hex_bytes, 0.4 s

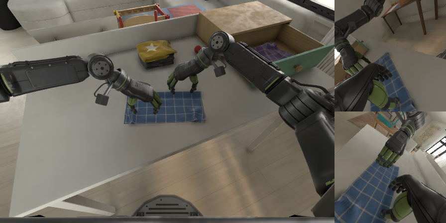R 63 468 444, -2 100 0, -100 -2 -1, 60, tips 15 9 124, 21 84 125, 4 85 125, -13 84 121, -28 87 109. L -82 473 346, 1 100 0, -100 1 -4, 60, tips 15 -9 124, 21 -84 125, 4 -84 126, -12 -85 122, -28 -87 110. Base. Head 0 54. Camera 1376, 0 81 59, 100 0 0

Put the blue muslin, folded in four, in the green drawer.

758A828A88138058005F88008008008008008008008008008008008008008008008265748807EE800836609800800800800800800800800800800800800800800800800800800800800
